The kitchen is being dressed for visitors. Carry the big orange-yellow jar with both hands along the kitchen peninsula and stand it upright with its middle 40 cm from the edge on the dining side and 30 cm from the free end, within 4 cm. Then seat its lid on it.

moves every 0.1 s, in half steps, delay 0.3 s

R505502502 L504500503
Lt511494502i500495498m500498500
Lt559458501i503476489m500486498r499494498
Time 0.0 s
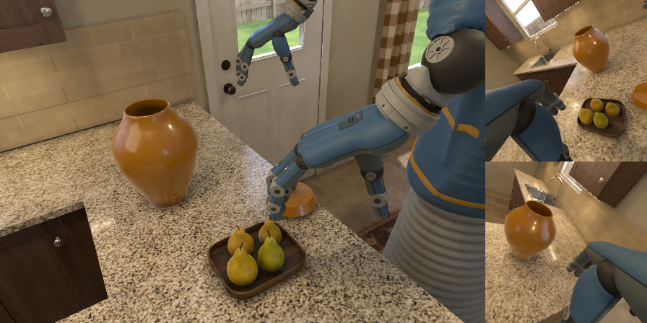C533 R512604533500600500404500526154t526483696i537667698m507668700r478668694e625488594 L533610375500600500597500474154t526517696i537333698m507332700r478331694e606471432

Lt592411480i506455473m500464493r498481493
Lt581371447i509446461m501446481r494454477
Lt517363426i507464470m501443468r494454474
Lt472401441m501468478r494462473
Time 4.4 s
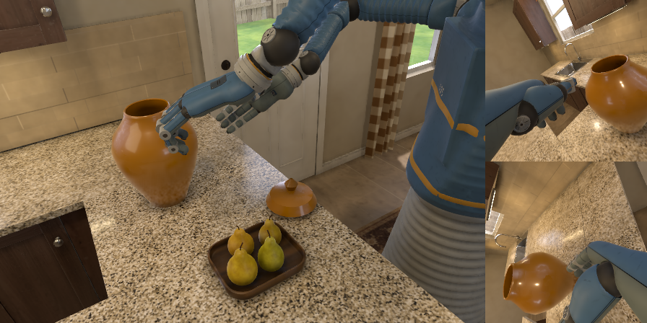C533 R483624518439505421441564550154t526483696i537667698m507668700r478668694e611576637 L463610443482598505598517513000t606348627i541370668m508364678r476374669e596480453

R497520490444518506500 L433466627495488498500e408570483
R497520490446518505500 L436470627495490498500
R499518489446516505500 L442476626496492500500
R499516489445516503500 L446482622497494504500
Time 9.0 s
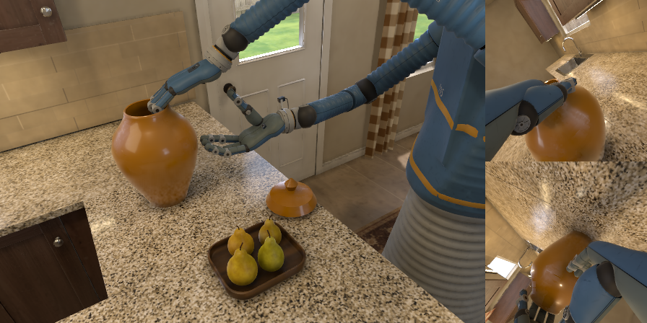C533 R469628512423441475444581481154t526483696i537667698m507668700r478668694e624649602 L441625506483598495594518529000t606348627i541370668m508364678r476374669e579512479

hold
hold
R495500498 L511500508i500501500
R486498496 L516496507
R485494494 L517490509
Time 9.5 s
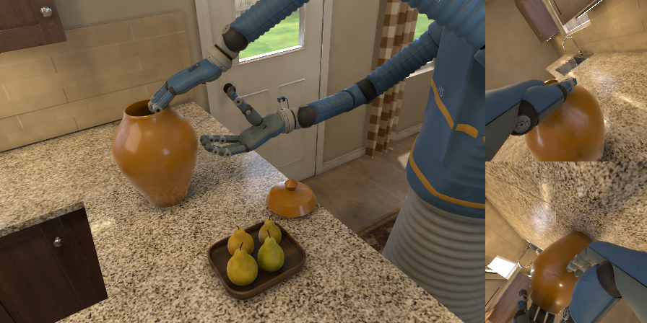C533 R469628512423441475444581481154t526483696i537667698m507668700r478668694e624649602 L441625506484599495594517530000t606348627i541370667m508364678r476374669e579512479

R491490496 L516482507i500502500
R497488499 L514472508i500502500
R500484500 L513464507
R500476500 L511456508i500503499r500501500
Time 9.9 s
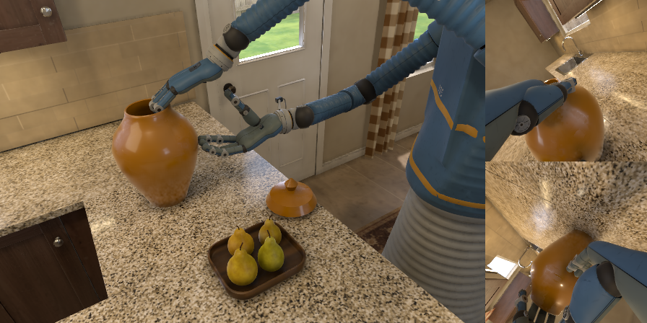C533 R467627511423441475444581480154t526483696i537667699m507668700r478668694e623648600 L443625506484599496594516529000t606348627i541369668m508364678r476373669e580511479

R500466500 L508448507i500504498
R501454502 L507438508498500508500i501505497
R500450500i500502499 L508432510i501506497r500503498
R500452500 L510434510r500504498
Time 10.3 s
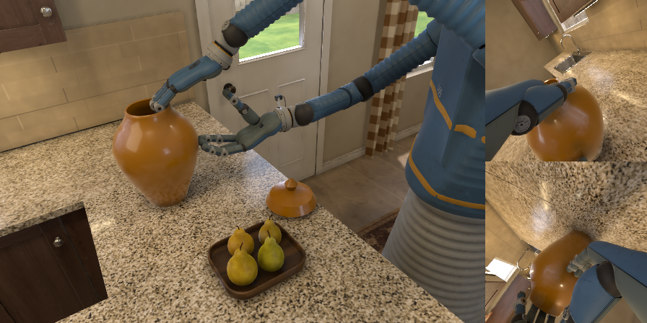C533 R466626511421444475447583482154t526483696i537666699m507668700r478668694e621645603 L443622506488599496595513529000t606348627i540368669m508364678r477372671e580508476

R500460500 L509442509i501506496r499505497
R498470501i500506498
Ri500508497 Li501506495r499505497
Ri500509497 Li501507495r499505497
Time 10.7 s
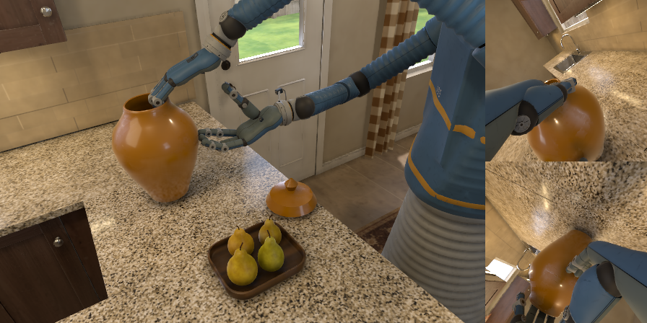C533 R467620511421445475448583482154t526483696i537662700m507668700r478668694e619641606 L444616507488599497595512529000t606348627i541369669m508364678r477372670e581505475

L501476506
Ri499508497 Li501507495r499505497
Ri499506498 Lr500506497
Ri499505498 Li501507495
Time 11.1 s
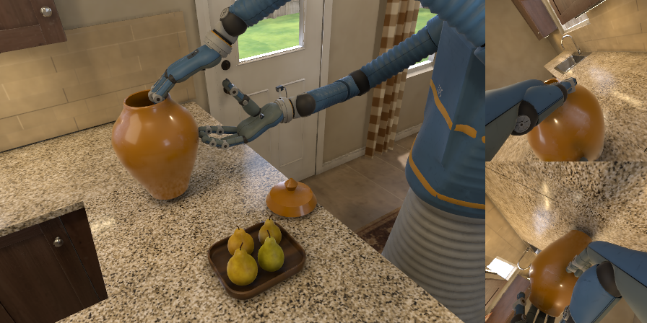C533 R467619511421444475447583482154t526482696i538667698m507668700r478668694e618640606 L444616507488599497595512529000t606348627i541370668m508364678r476373670e581506474

Lr500506497
hold
hold
Lr499505497
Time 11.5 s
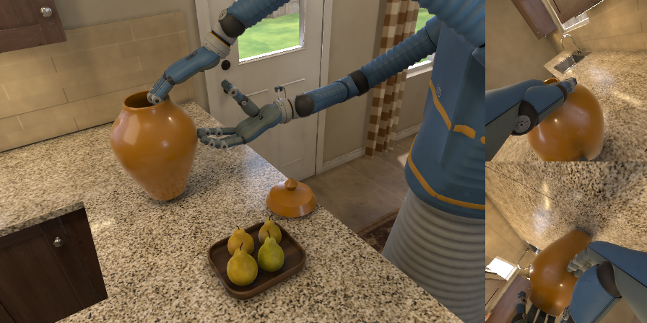C533 R467619510421444475447583482154t526483696i537668698m507668700r478668694e618640606 L444617506488599497595512529000t606348627i541370668m508364678r477374669e581505474

Ri499504499
hold
R495490498 L503470505
R494478494 L504458503r500505497
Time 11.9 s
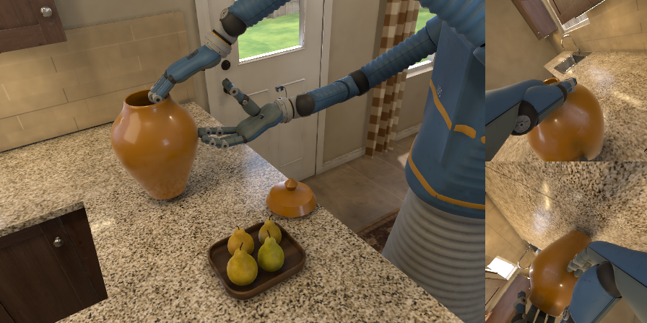C533 R467619511421444475447583482154t526483696i537668698m507668700r478668694e618640606 L444616507488599496595512529000t606348627i541371667m508364678r476374669e581505474

R496464489496496509500i500504499 L504442495
R494450473 L504428479495496512500
R494444457496492509500i500503499 L504422461495494512500e477504471
R493444435496490509500 L503424436495490512500i500506496
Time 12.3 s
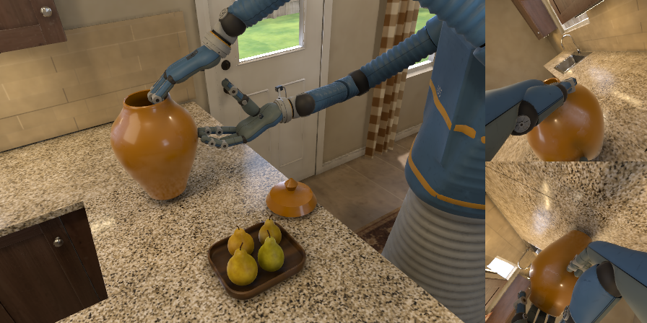C533 R466617510421444474447583482154t526483696i537667698m507668700r478668694e617639606 L443614505488599497595512529000t606348627i541371667m508364678r476374669e581504473

R492448415495488507500 L502430414495488512500
R491456397495486507500 L502436393497486511500
R491462386495484507500 L503442379497484511500r499505498
R495466377495482507500 L507448370496484509500i500505497e480494452
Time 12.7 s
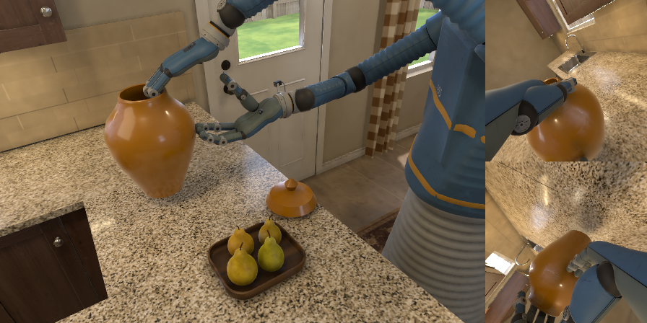C533 R466609499423444471448583479154t526482696i537667698m507668700r478668694e612635603 L443607494488599496593513534000t606348627i541371667m508364678r476374669e583499468

R500470374497480506500 L514452369494482510500e481496453
R508472374497480506500 L521454369492482511500r500505498
R515474375497480506500 L528454370492480511500
R522476375497478506500 L535454370491480509500
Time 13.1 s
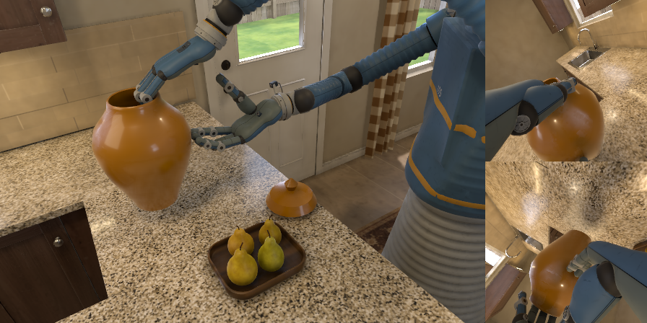C533 R465606479425444464450583474154t526482696i537668698m507668700r478668694e605631593 L443603471489599496590512542000t606348627i541371667m508364678r476374669e585492459

R528476377497478506500i500502499 L541454372491480509500
R532478377497478506500 L546456373491480509500e480504463
R535480378497478506500 L549460374491480509500
R537480378497478506500 L553464374491480509500i501505497r500504498
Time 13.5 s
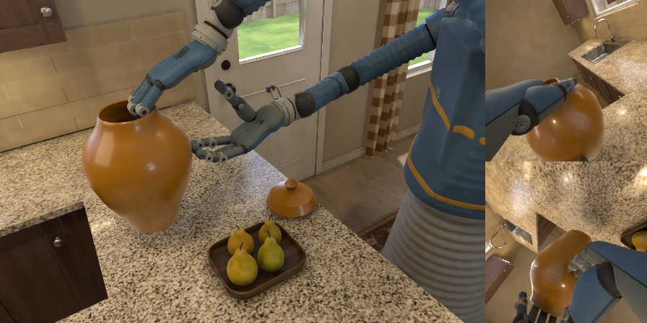C533 R468604461429444458453583470154t526482696i537668698m507668700r478668694e600627585 L447601451489599495585512551000t606348627i541371667m508364678r476375669e589486453

R542482378497478506500i500502499 L557466377490480508500
R548486381496478505500 L563470380490480508500
R555486385494478506500i500501500 L568470384490480508500e484506479
R561486388494478506500i500502499 L576472386490480508500r500503498
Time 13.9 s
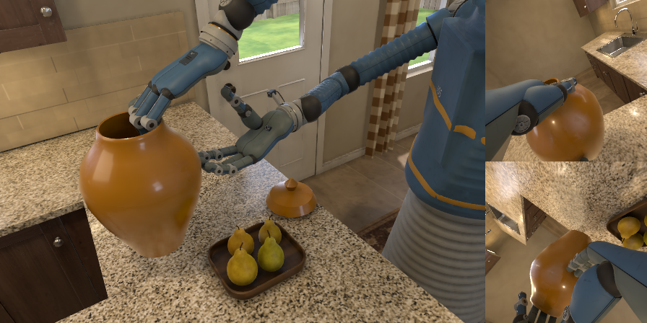C533 R475602441434444450456583465154t526482696i537667698m507668700r478668694e597624576 L455599429489599493579513560000t606348627i541371667m508364678r476375669e594480447

R568486391495478507500i500499500 L584472391490480508500
R576488394495478507500i500499500 L590474395490480506500
R584488396495478507500i500495502 L596476401490480506500i501506497
R590488399494478506500i500494502 L601480402489480504500e479512500
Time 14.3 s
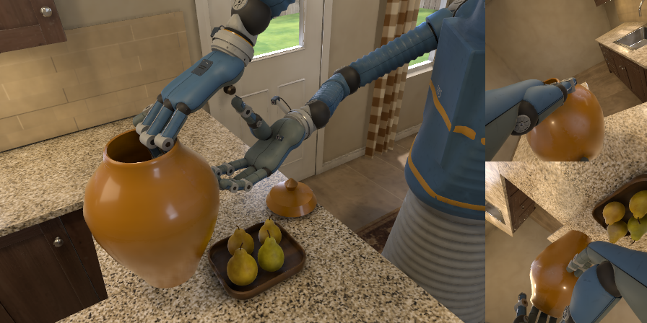C533 R485603421440444442461583460154t526482696i536664699m507668700r478668694e595622568 L468599405490599493571513569000t606348627i541370667m508364678r477374669e601475444

R596490401494478506500i501494502 L603482406489480504500e479514503
R599490403492478507500i501498501 L607488408489480504500e475516509
R602494404493478508500i501498501 L609492412489482504500e473518517
R602496408493478508500i501501499 L612496417489482504500e471520526
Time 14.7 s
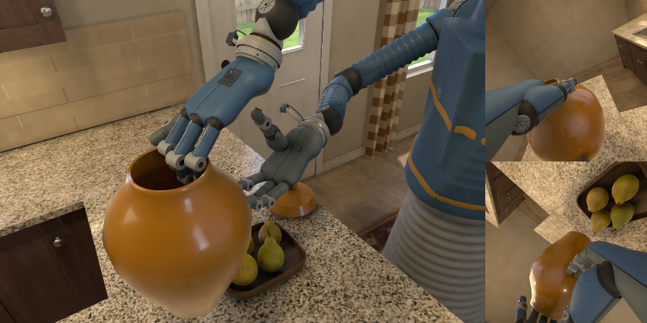C533 R499604406446445436466583456154t526482696i536658701m507667700r478668694e595622563 L484599388491599492563512577000t606348627i541371667m508364678r477374669e608471443

R599502415492478507500i501501499 L615498422489482504500r500504497e467522532
R597508423492480507500i500503499 L612504430488482502500e459528541
R593516429492482507500i500501499 L608510440488482502500e449538552
R586524441492484507500i499500500 L598518450488484502500i500505497e433548560
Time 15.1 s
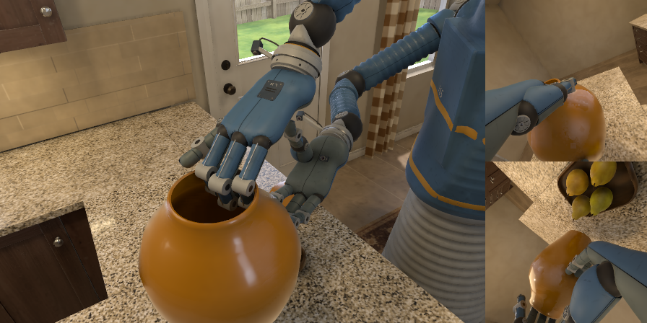C533 R516606392454445431471583453154t526482696i538660700m507668700r478668694e596623557 L502601373491599491555512582000t606348627i541371667m508364678r477374669e613469445

R575534449491486505500i500498500 L585526459488486502500e418560566
R560538460491488505500i500497501 L568532469r499503499
R543544467491490505500i500496501 L551536481488494502500
R528542475i500495501 L533536489488496502500
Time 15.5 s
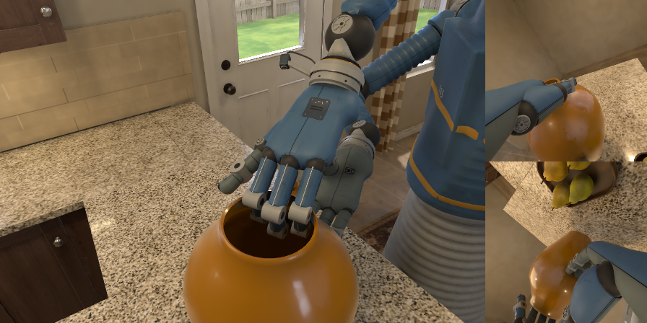C533 R529611384459445428474583451154t526482696i537661700m507668700r478668694e599628553 L516607365492599490549512586000t606348627i541370667m508364678r477374668e613471452

R515538482i499495502 L517532497
R508530486i499494502 L508526502
R506526490 L506520506
R504520491 L507514508
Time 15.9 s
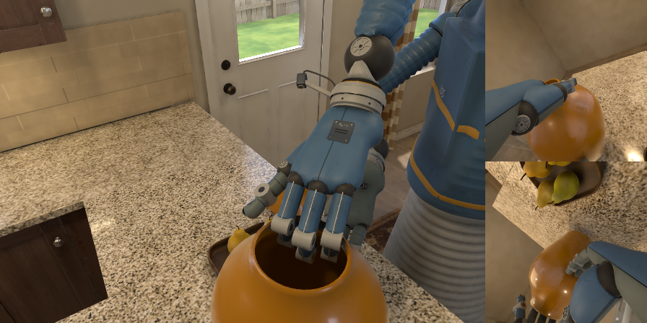C533 R535621381461445427476583450154t526482696i537657701m507668700r478668694e603635551 L522616361493599490547512587000t606348627i541370667m508364678r476374669e603479461

R505512493 L508508507r500504499
R506506494i500499500m500501500 L508504507
R505500497 L506502506
R505498497i500503499m500502500 L504502503
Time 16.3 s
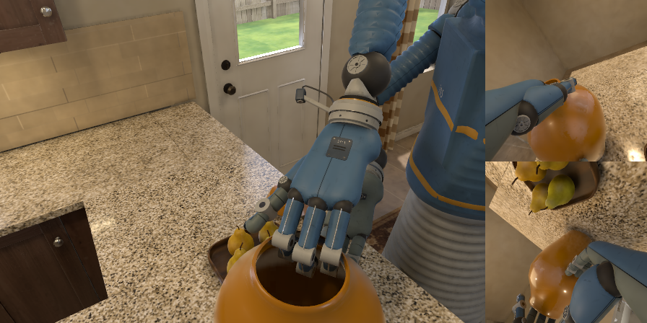C533 R535626380461445426476583450152t526482696i536654702m507667700r478668694e607639550 L522622361494599490547512587000t606348627i541370667m508364678r476373669e597486467

R504498500i500503499 L500506500
R504502503493498504500i500503499 L497508495
R504504507i500503499 L495510491i500503499
R503504505 Li500501500r500501500
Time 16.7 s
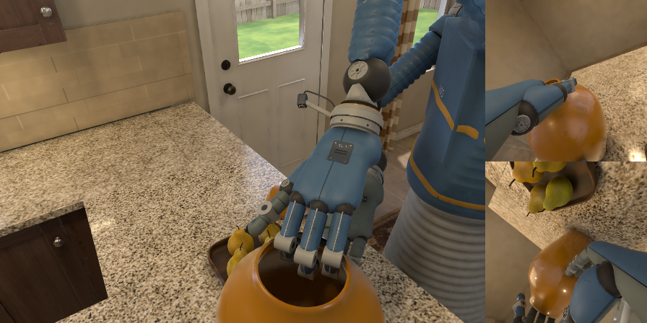C533 R536627381462443427475582449154t527482696i537655701m507668700r478668694e609641549 L523623361493599487547514587000t606348627i541373666m508364678r476375668e593492472

Ri500501500m500499500 L500506496i500498501
Li500496502r500498501
Ri500499500 Li500496502r500497501
hold
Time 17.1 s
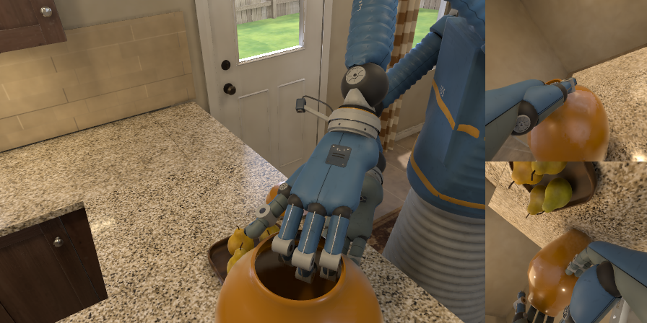C533 R537628383463442427475582448154t527482696i537657701m507669700r478668694e610643550 L522625360492599485547517587000t606348627i541375666m508364678r476377668e589497475

hold
R503490501 L501494513
R504482503i500499501 L498488522
R509468511i500498501 L494480515
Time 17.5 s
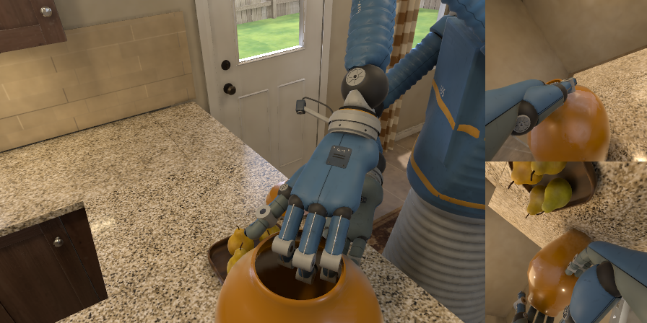C533 R537628382463442427475582448154t527482696i537656701m507668700r478668694e610643550 L522625359492598485546517587000t606348627i541371668m508364678r476374669e589498476

R516458521 L492472498500500500500
R521456534i500505499 L489460481
R527456544i501511497 L488448475
R531460551i501511497 L491438475
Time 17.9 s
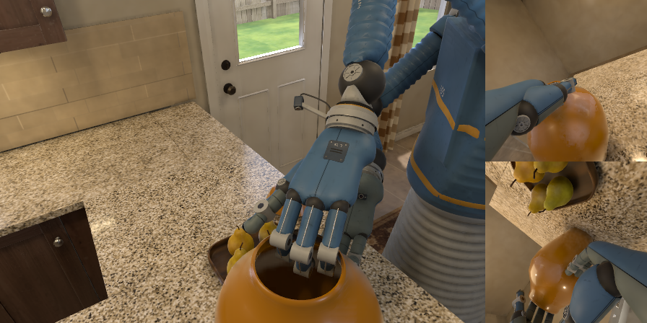C533 R538624384463442428475581447153t527482696i536654702m507668700r478668694e609642552 L520621360492598484546518587000t606348627i541371668m508364678r476374669e592495476

R534464557i500507498 L494432481e525426376
R538470564 L496428489e535428378
R539476570 L500426496e540434379
R542482575 L502430499e535446391
